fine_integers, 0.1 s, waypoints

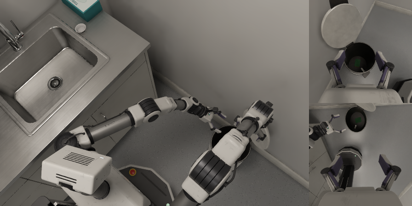R 613 -266 928, 0 0 -100, 0 -100 0, 96. L 694 -127 575, 24 -82 -52, -95 -32 7, 82. Camera 177 -295 2064, 23 34 -91, 66 -74 -11
61349,-26554,92813,-31405,-3,37,9600,69383,-12701,57533,18991,-13105,10046,8206

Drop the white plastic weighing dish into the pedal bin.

61366,-26605,92774,-31416,0,16,9600,69833,-10630,59767,19224,-13131,9265,8205
